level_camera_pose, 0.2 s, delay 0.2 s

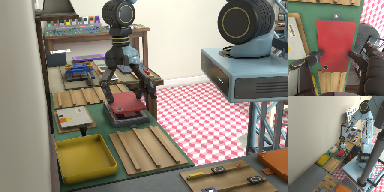R -81 370 1072, 1 100 1, 96 -2 29, 78, tips 0 -52 176, 30 95 176, 0 49 178, -30 95 176. Base. Camera 442, -1 33 94, 100 4 0
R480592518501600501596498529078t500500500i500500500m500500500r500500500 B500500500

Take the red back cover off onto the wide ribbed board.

R478592524502600501596498529063t500534492m500451486
